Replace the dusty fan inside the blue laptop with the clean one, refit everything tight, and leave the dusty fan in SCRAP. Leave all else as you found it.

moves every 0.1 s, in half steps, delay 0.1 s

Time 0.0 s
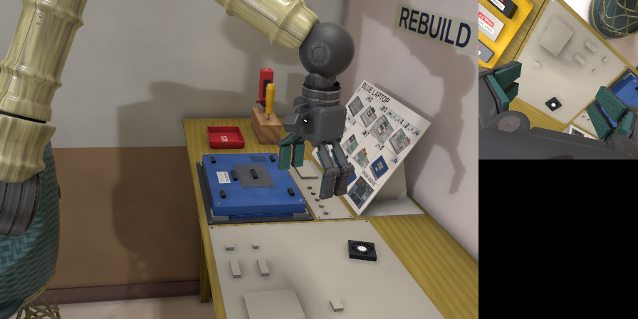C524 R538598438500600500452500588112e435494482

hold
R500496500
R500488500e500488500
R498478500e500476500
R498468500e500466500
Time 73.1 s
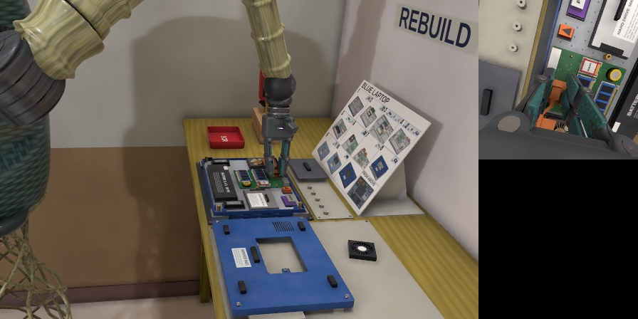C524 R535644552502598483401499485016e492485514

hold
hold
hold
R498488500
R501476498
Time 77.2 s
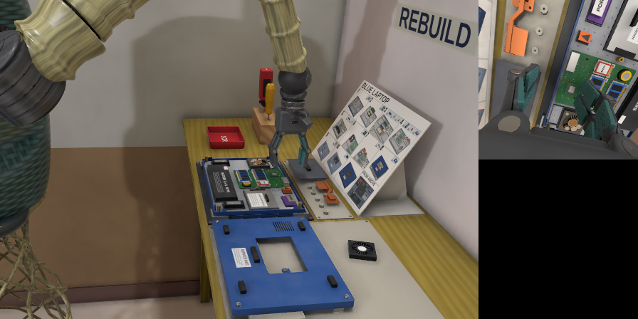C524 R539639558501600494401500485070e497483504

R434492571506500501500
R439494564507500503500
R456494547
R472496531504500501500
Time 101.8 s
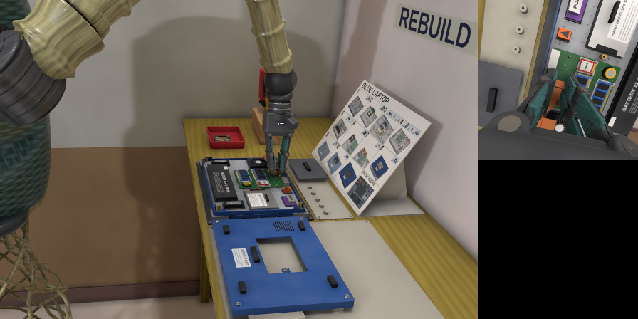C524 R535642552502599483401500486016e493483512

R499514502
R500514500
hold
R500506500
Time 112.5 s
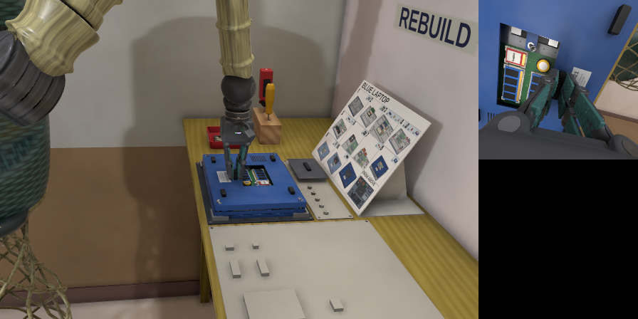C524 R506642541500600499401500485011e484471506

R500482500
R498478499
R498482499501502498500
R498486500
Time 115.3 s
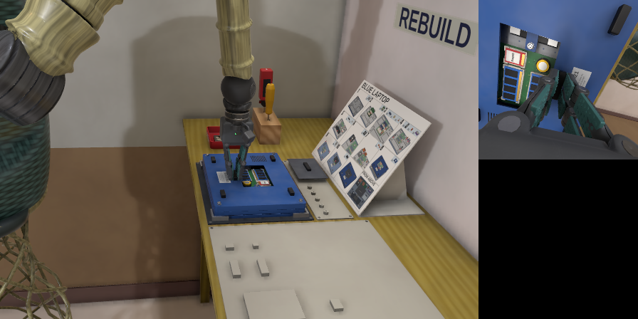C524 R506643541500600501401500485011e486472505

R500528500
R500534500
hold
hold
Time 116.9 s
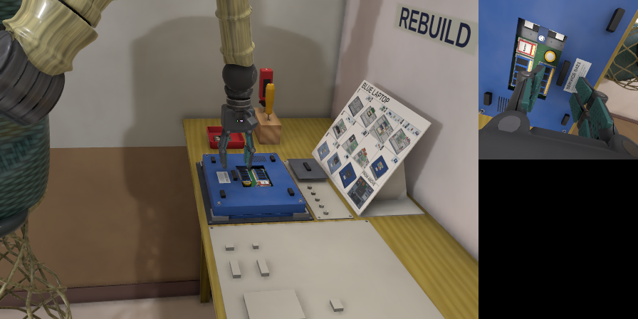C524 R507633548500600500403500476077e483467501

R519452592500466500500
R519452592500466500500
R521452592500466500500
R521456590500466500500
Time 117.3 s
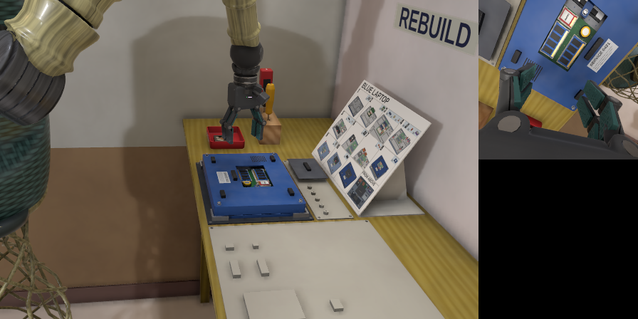C524 R512623568500600500413500451079e486469500

R522454594500466500500
R519452592502466500500
R519452592502466500500
R519454592500466500500
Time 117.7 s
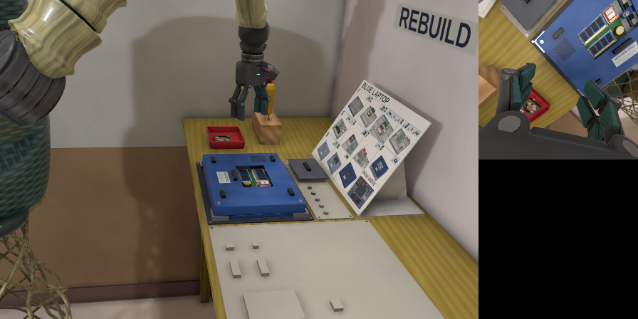C524 R516612589500600500429500430079e490475504

R519456592500466500500
R520454594502466500500
R519452590502466500500
R521452590502466500500
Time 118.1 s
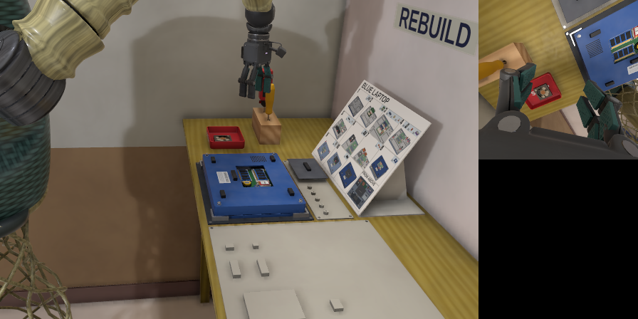C524 R521602610500600499450499414079e493483512

R520456588500466500500
R518460588500466500500
R516470578502468500500
R514478571502468500500
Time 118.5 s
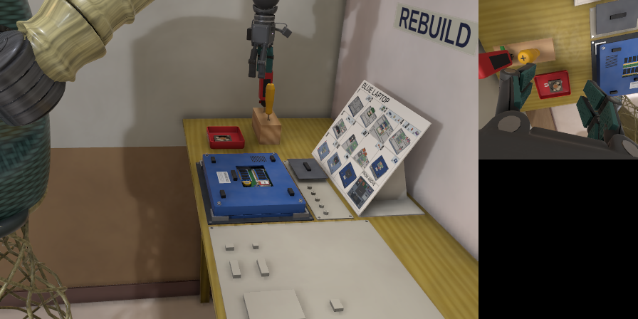C524 R526592629500600499474499403079e493494522

R517488580501470498500
R520496594501474498500
R520508594500474500500
R518516584500474500500
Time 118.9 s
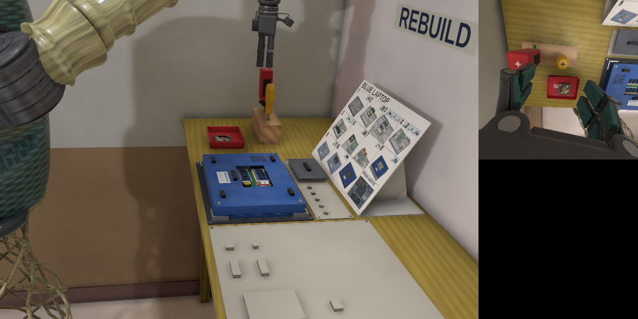C524 R530589648500600499496499400079e488512539

R515516564501480498500
R509512549501484498500
R505506530502490500500
hold
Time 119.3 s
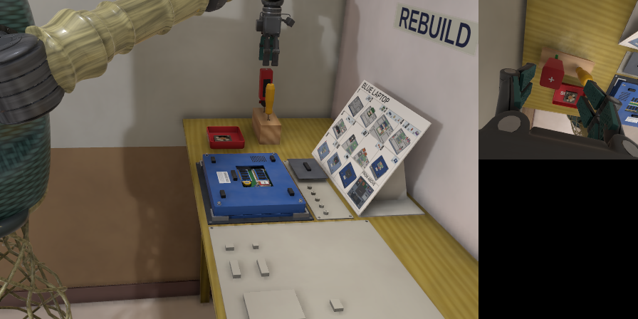C524 R533592661500600499512499401079e481532553

hold
hold
hold
hold
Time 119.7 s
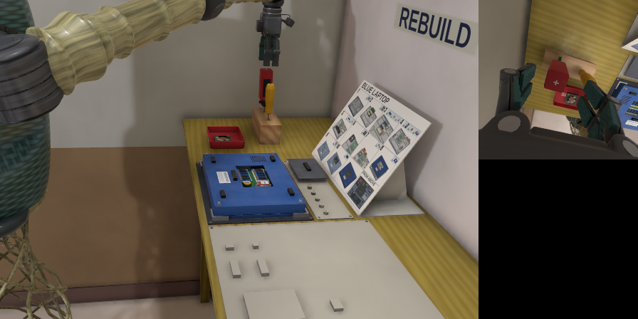C524 R533592661500600500512500401079e481532553

hold
R498500500
hold
hold
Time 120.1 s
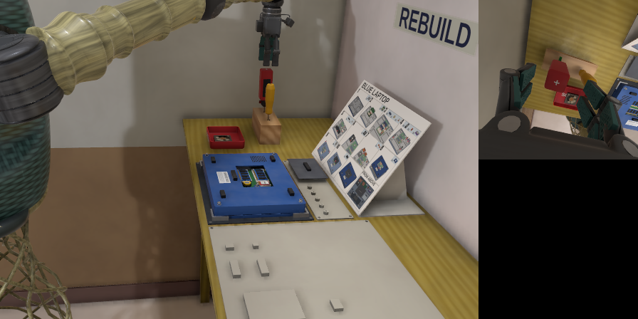C524 R533592661500600500512500401079e481532553

hold
R500500500
R500502500500500500483
R498516500
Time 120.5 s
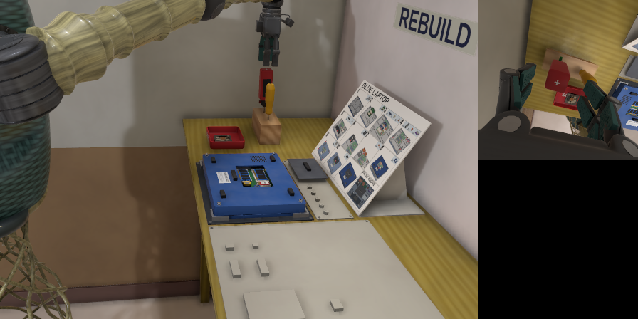C524 R533593662500600500512500401075e481532553

R497532503500502498481
R499548502
R500558500
R500560500
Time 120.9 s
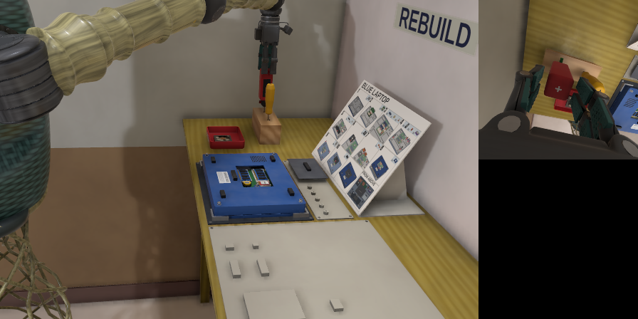C524 R532603662501600500511500401056e482535553

R500552500
R500540500
R500526500
R498512499
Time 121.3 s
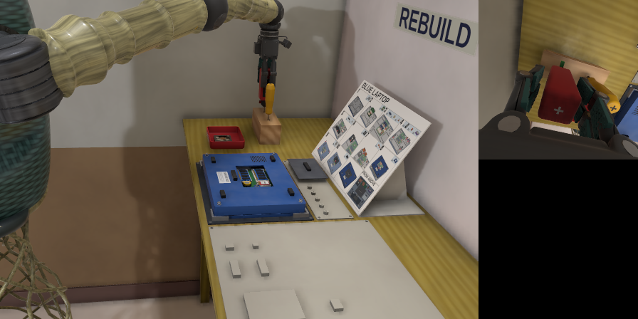C524 R532612662501600500511500401056e482539553

hold
R500498500
R500498500500500500460
R500500500500500500460
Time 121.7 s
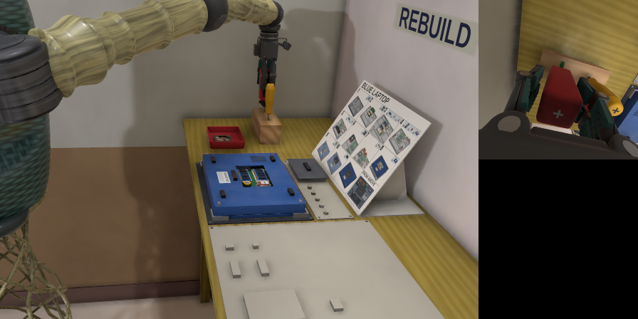C524 R532612662501600500511500401052e483539553

R500500500500500500460
R500500500500500500490
R500500500500500500490
R500500500500500500490
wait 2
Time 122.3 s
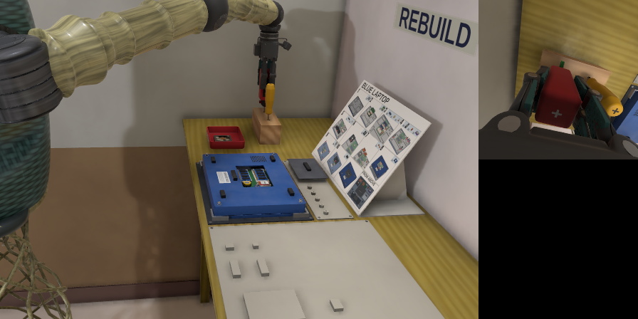C524 R532612662500600500511500401041e483539553

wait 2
R498480500
R498456500
R498428500
R496412499
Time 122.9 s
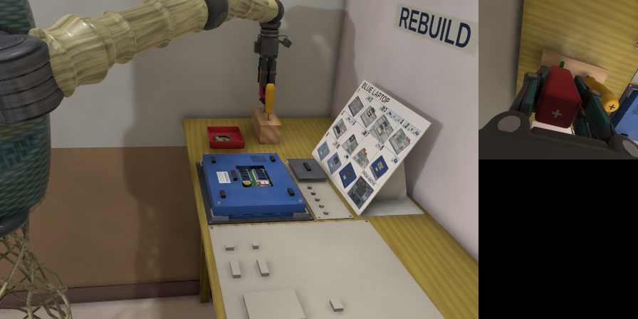C524 R532607662500600500511500401041e482535553

R488408494
R480418486e510434473
R467448471e524414453
R452482460
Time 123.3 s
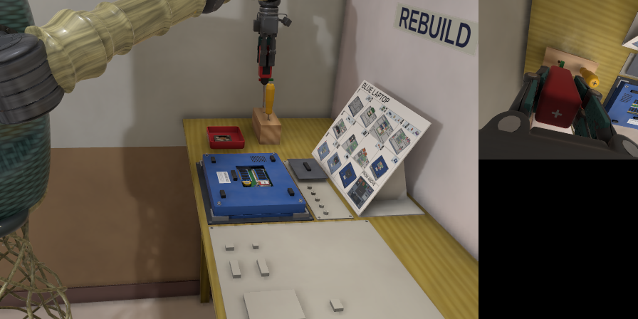C524 R529589660501600500511500401041e483520547

R444496453
R435496443500498502500
R426498431
R428496418
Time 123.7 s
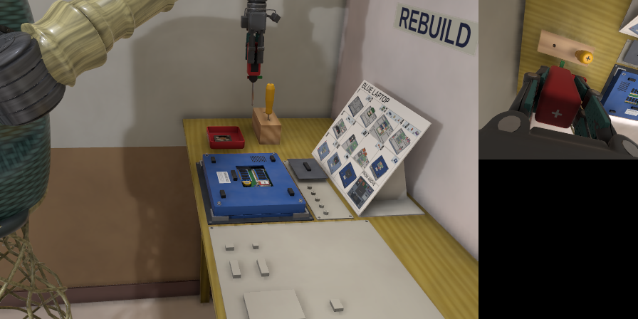C524 R516588649501600501512500401041e487499532

R435496415
R440498411
R444498408
R447496405499498502500
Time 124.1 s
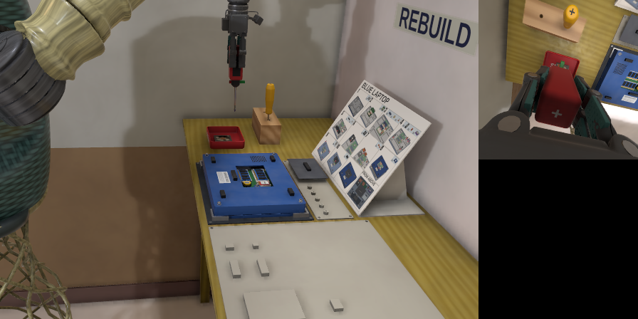C524 R502588629501600501512501401041e487482517

R447496405e502446430
R448498407e499450433
R448498407e493452436
R446498408e489454435
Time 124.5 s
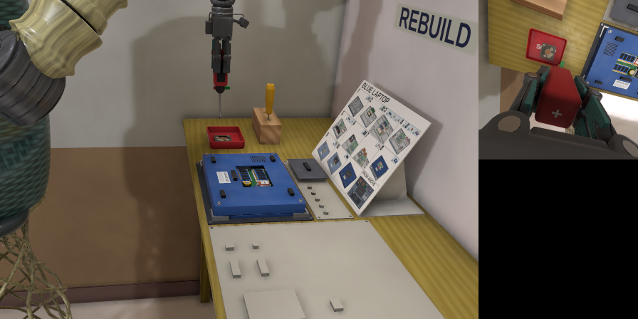C524 R490588609500600501513501401041e486470501

R446498408500498500500e487456437
R449502405
R452508407
R457528413
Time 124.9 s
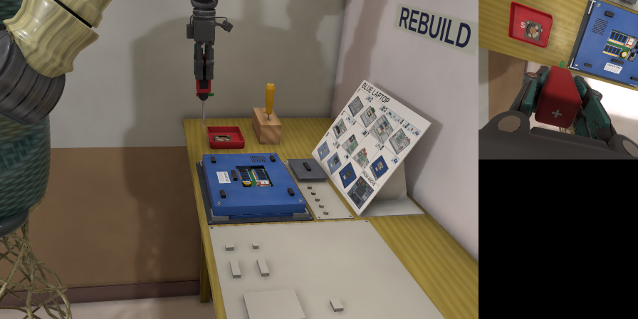C524 R478589588500600502514502401041e483460487

R465550420
R476570432
R484584442499498502500
R492590448
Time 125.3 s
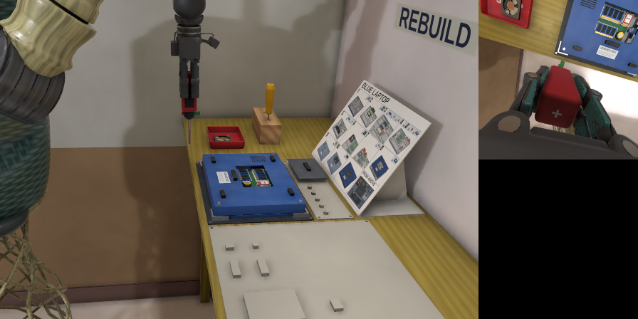C524 R471601571500600501514501401041e482459486

R495592452
R493590452
R491590451
R491586453
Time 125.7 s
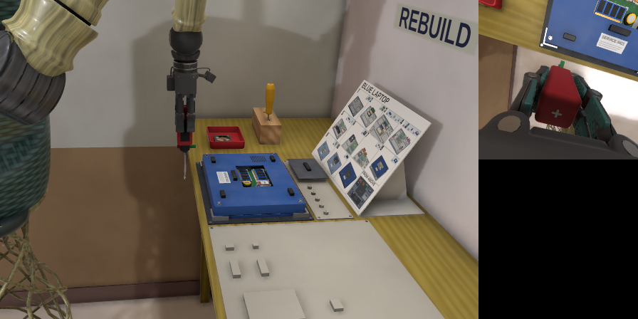C524 R470623560499600501514501401041e481464498

R492580457500498500500
R494562466
R494540475
R497518488
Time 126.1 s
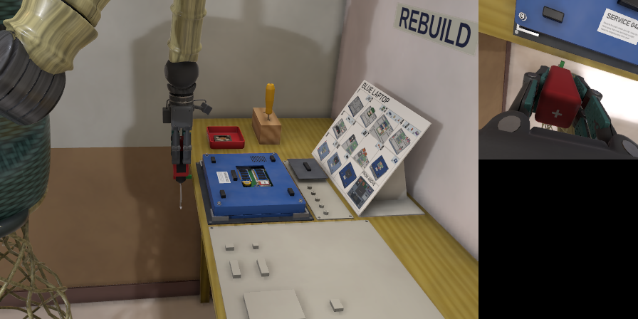C524 R468639551499600501515502401041e476468511

R499504496
hold
hold
hold
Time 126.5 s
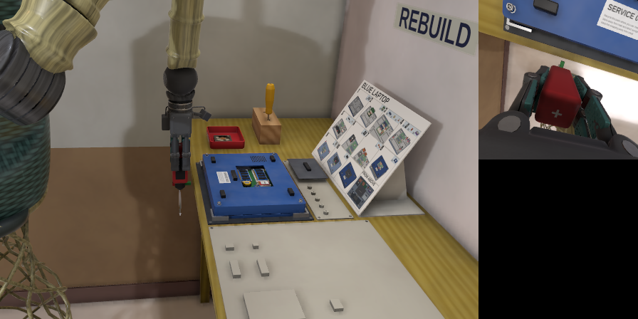C524 R468641550499600501515501401041e476468512

hold
R506498501
R513498501
R513498503
R511498502
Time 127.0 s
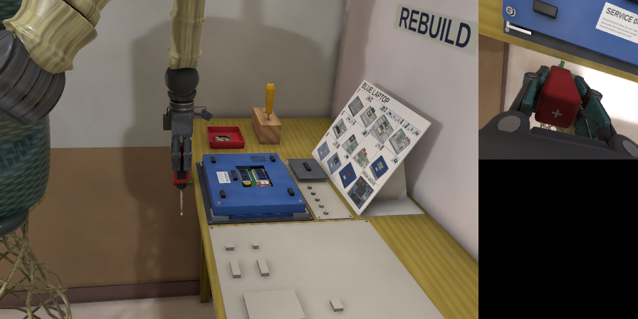C524 R470641550499600501515501401041e478469511

R509498502
R509498502
hold
hold
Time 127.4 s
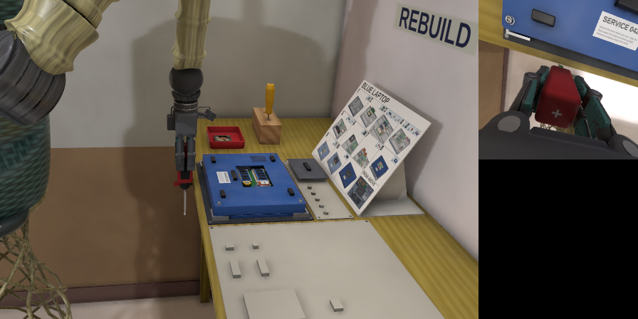C524 R472641551499600501515501401041e479470510

hold
R500498500
hold
hold
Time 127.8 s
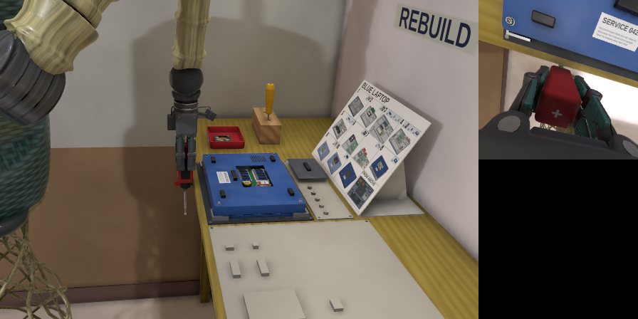C524 R472641551499600501515501401041e479470510

R488486501
R477474507
R481456525
R491442541500502500500
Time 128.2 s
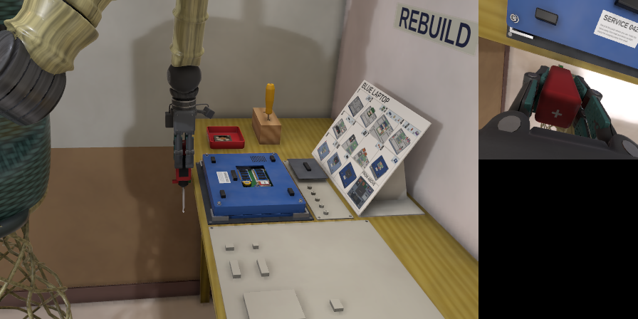C524 R469637552499600501515501401041e478467507

R498430554
R499424560
R504420561500502500500
R510418559
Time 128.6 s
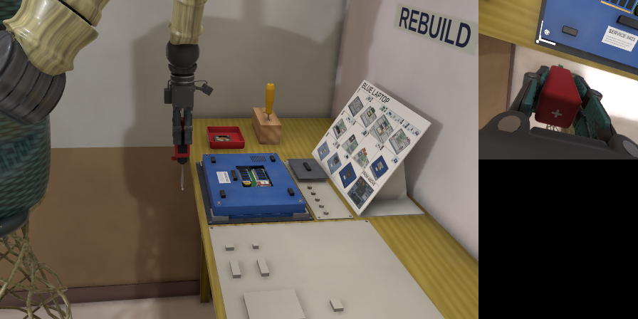C524 R469622564499600501514501401041e481463497

R522416550502502500500
R536418539502504500500
R549428524
R556440512
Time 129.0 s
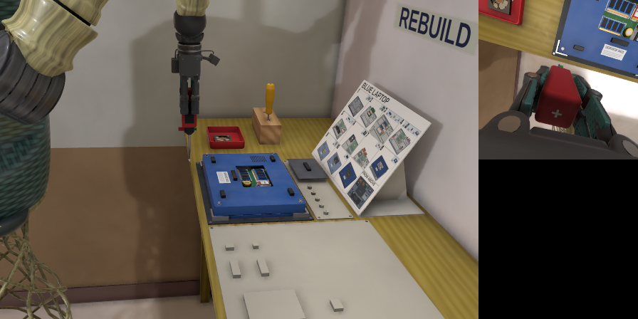C524 R475604574500600501512501401041e484461487

R548458503
R533474501500502500500
R516486500
hold
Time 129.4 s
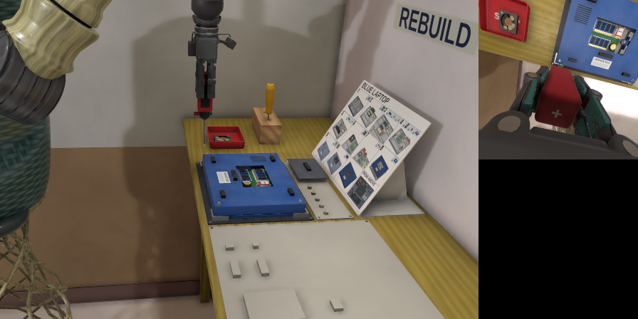C524 R484596575499600502511502401041e488461481

hold
hold
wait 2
R500498498
hold
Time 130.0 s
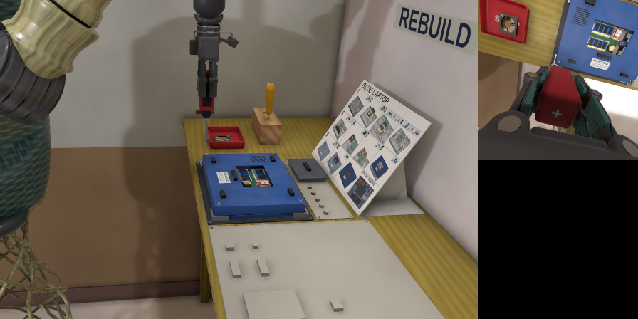C524 R484596575499600501511501401041e487461481

hold
hold
R499504502
R501518504
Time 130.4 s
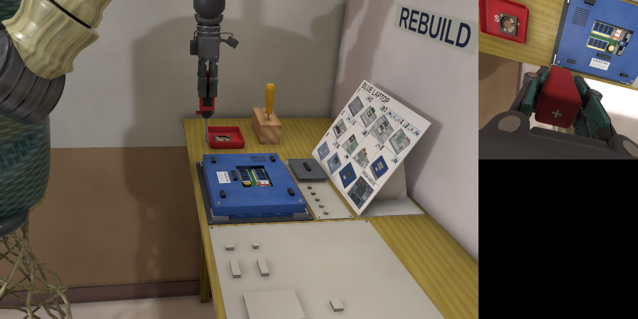C524 R484596575499600502511502401041e488461481

R501530506
R501534504
R500526502
R498516499
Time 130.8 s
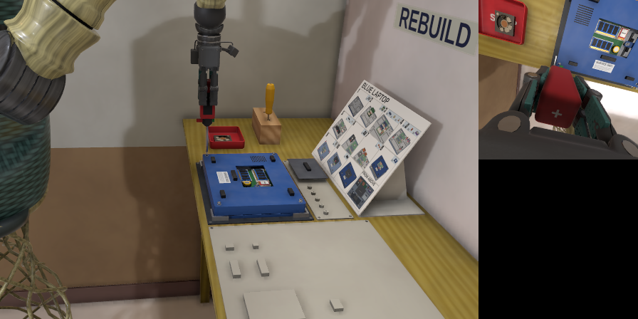C524 R485603576499600501511501401041e489464486

R498514500
hold
hold
R500514500
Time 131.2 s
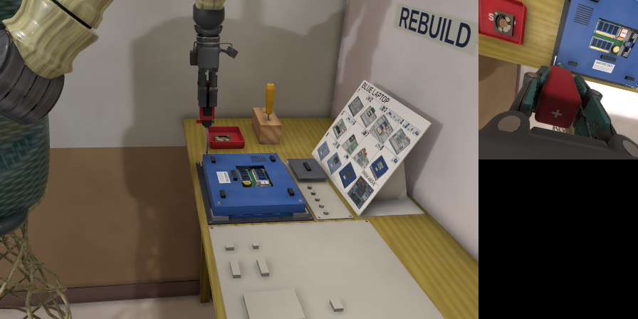C524 R485603576500600500511500401041e488464487

hold
hold
R500514500
hold
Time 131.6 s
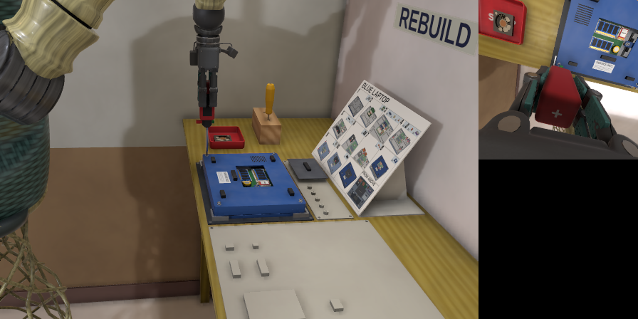C524 R485603576500600501511501401041e488464487

hold
hold
R500514500
R500516500
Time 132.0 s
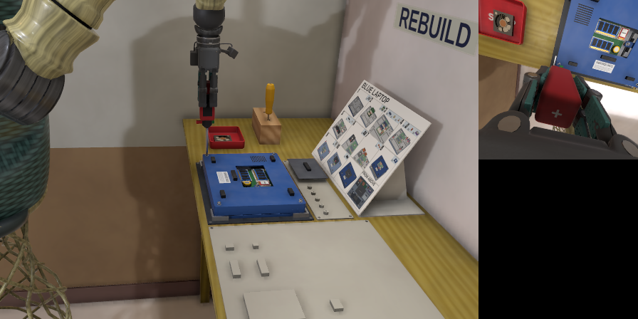C524 R485603576500600501511501401041e488464487

hold
hold
R500516500
hold
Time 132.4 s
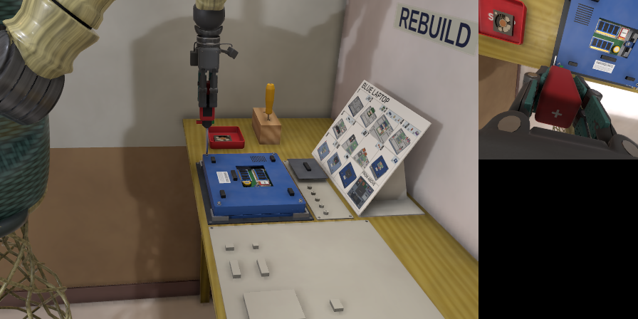C524 R485603576500600501511501401041e488464487

R500516500
hold
hold
R500516500
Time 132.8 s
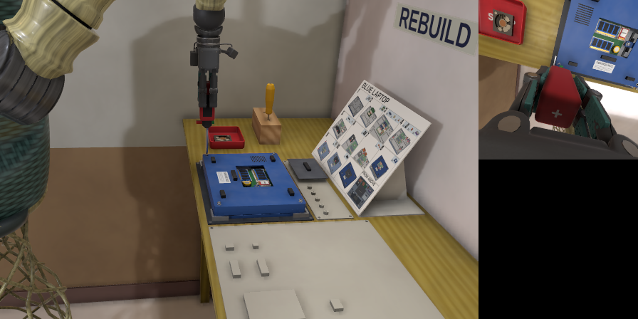C524 R485603576500600501511501401041e488464487

R500516500
R500516500
hold
hold
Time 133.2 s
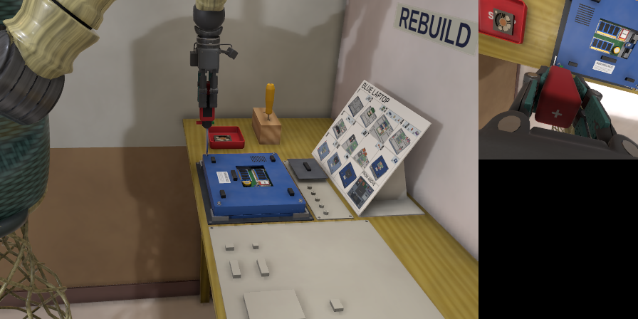C524 R485604576500600501513501401041e489464487

hold
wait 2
R500512500500500502500
R500504500500498502500
R500486498500498502500
